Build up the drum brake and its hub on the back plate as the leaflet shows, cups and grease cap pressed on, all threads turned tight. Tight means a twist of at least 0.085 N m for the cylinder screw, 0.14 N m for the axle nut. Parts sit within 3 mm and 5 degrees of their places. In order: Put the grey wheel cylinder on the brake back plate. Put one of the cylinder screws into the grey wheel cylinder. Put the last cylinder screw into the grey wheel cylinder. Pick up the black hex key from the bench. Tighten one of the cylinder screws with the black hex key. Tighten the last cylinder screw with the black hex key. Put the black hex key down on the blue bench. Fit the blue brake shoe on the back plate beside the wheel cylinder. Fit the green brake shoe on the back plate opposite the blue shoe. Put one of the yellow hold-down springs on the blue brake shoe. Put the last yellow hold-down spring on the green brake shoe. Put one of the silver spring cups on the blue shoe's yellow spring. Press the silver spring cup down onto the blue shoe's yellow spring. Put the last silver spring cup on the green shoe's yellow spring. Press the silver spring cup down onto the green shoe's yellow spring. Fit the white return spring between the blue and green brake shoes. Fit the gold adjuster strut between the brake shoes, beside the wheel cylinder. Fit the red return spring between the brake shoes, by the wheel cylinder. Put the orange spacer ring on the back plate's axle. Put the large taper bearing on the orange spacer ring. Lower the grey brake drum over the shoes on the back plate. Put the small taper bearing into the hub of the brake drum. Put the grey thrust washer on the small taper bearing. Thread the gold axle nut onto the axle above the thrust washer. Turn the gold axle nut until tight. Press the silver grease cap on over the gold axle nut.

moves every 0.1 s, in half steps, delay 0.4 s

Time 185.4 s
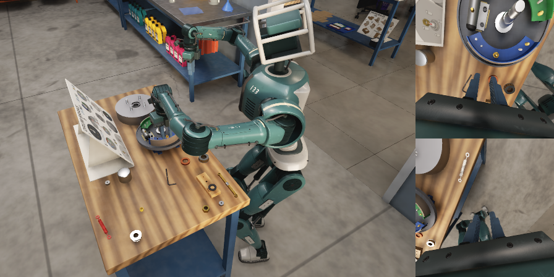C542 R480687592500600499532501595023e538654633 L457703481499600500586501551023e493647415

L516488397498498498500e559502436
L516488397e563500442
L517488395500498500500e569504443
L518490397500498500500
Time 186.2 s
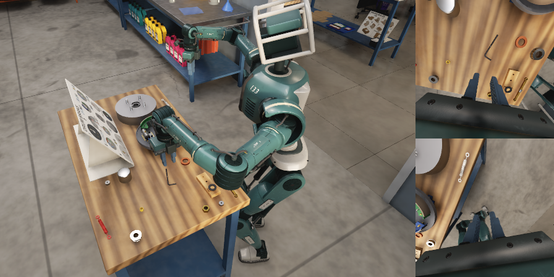C542 R480687592500600499532500595023e539654633 L465697436499600500585500553026e518647383

L517488395500498500500
L517488395
L516488397498498500500
L514488400498498500500
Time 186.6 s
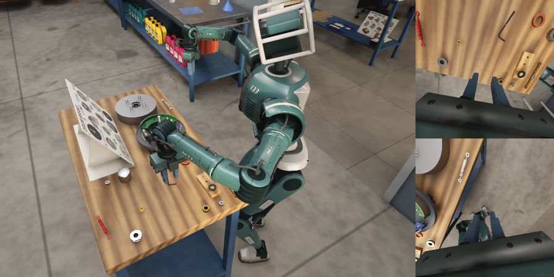C542 R480687592500600499532501595023e539654633 L469695414500600500584500554029e532650375

L516488399
L515492414500498500500
L512494433
L505496458
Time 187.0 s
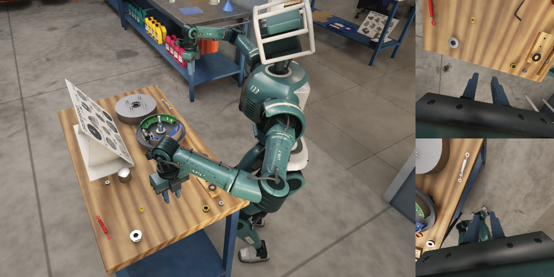C542 R480687592500600499532500595023e539654633 L473692392500600500583500555029e543653371

L501498484
hold
L500500500
hold
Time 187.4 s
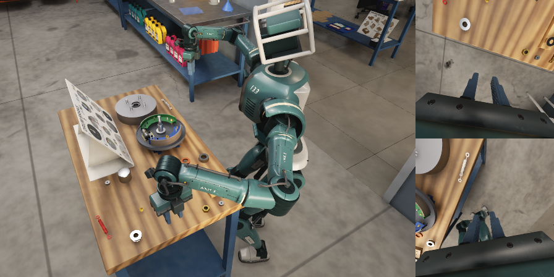C542 R480687592500600499532500595023e539654633 L476690373500600501583500556029e549654369

L500500500 B501499495
B504495482
B508490464
B511486449
